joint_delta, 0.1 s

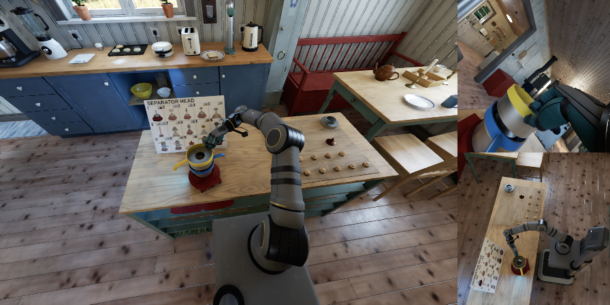R joints 19 59 33 66 -143 -94 62, 470 165 186, -30 51 -81, -37 72 59, 0, tips 12 33 104, 18 45 106, 3 46 105. Torso joints 560. Base. Head -8 52. Camera 15 148 725, 61 -9 -79, -15 -99 0

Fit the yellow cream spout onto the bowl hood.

R497503498498495500495501t503510497i499493497m500496498 B500500500
